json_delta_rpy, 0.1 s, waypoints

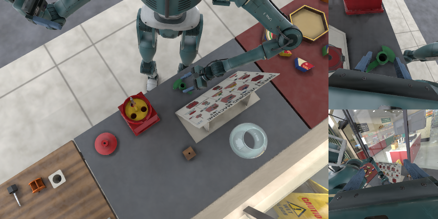R 330 -279 597, 20 98 -7, 98 -21 -8, 110. L 315 112 39, 17 -68 -71, -97 -25 0, 62. Base. Camera 734 52 1145, -24 -3 -97, -11 99 0

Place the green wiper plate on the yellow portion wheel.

{"right": {"position": {"x": -0.2, "y": 0.5, "z": -0.1}}, "left": {"position": {"x": 3.1, "y": -10.2, "z": -17.0}, "rotation": {"roll": 0.0, "pitch": -0.1, "yaw": 0.1}}, "base": {"forward": -0.1, "left": -0.3, "turn_left": 0.0}}
